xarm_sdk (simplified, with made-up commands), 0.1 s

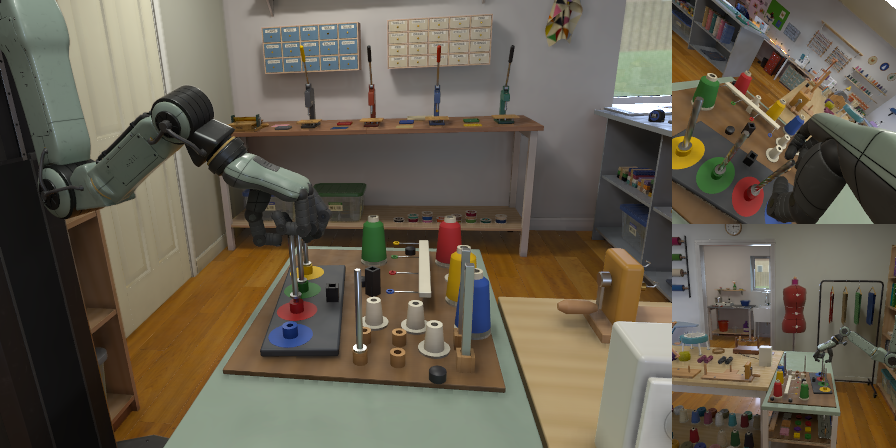R 549 -22 1005, 10 2 -99, 96 24 10, 18, tips 22 31 129, 23 82 130, 8 52 89, -14 48 79. Camera 846 -699 1282, -30 90 -31, 95 30 -4
arm.set_servo_cartesian([548.9, -21.7, 1005.5, 174.3, 0.4, 104.1])
arm.set_gripper_position(129)
arm.move_thumb(22.2, 30.5, 128.6)
arm.move_index(22.8, 82.0, 130.4)
arm.move_middle(8.1, 52.3, 88.6)
arm.move_ring(-13.5, 48.4, 79.2)

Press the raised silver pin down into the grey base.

arm.set_servo_cartesian([546.3, -25.9, 982.5, 172.0, 0.5, 104.1])
arm.move_thumb(22.0, 30.9, 128.4)
arm.move_index(22.5, 81.2, 130.2)
arm.move_middle(8.1, 52.5, 88.8)
arm.move_ring(-13.5, 48.4, 79.4)
